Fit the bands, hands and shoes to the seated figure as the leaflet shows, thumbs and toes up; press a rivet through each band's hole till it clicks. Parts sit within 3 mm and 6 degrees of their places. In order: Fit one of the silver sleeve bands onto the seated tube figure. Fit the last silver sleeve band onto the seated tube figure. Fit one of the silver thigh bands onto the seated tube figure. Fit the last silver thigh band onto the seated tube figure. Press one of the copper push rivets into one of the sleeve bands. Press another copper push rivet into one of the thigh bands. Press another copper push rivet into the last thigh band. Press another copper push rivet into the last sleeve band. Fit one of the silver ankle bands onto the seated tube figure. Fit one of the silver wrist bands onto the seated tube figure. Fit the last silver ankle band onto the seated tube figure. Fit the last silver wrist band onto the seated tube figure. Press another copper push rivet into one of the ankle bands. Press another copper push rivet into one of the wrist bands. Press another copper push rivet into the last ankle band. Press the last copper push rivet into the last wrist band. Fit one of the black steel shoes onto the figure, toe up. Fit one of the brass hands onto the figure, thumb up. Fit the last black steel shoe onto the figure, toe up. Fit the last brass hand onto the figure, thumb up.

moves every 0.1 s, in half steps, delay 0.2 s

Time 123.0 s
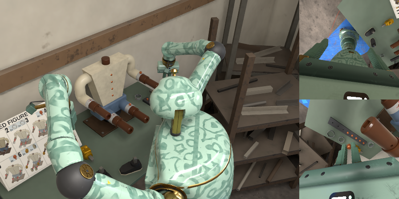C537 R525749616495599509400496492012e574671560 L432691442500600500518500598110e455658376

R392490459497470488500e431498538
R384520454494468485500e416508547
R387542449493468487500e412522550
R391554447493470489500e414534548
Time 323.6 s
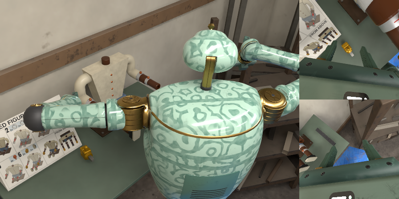C537 R604703580494578562599500511072e672669512 L423764541507592539599498486065e408678456

L490552487460454486500e506510566
L493552489460454488500
L493550495459454491500
L500554496459454493500
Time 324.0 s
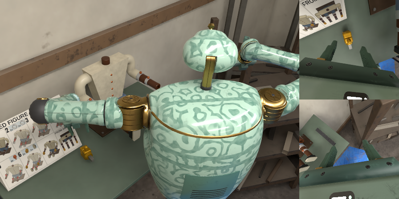C537 R604702580494578562599500511072e672669512 L421775538509599512597488523065e408681468

L507554505461458494500
L511554509465466496500
L513550507478480499500
L512542503488490499500
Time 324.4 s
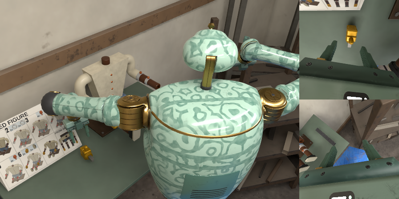C537 R604703580494578562599500511072e672669512 L421786538515598486583495555065e413687486

L506524499
L502510500
hold
hold
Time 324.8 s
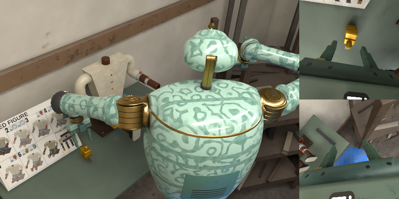C537 R604703580494578562599500511072e672669512 L423793539517596479579500561065e419693495

hold
hold
L502522496
L505542491500500502500
L507552491
